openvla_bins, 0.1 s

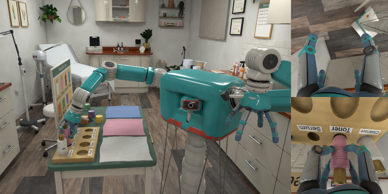R -403 185 1156, -41 89 18, -48 -5 -87, 38, tips 0 -24 123, 25 0 122, 0 27 122, -26 0 123. L 318 102 689, -2 96 29, -66 -24 71, 126, tips 0 73 123, 73 0 123, 0 -73 123, -73 0 123. Base. Camera 1426, 2 -96 -29

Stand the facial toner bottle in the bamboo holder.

127 130 128 128 128 128 48 128 128 128 128 128 128 128 128 128 128 128 128 128 128 128 128 128 128 255 128 128 128 128 128 128 128 128 128 128 128 128 128 128 128
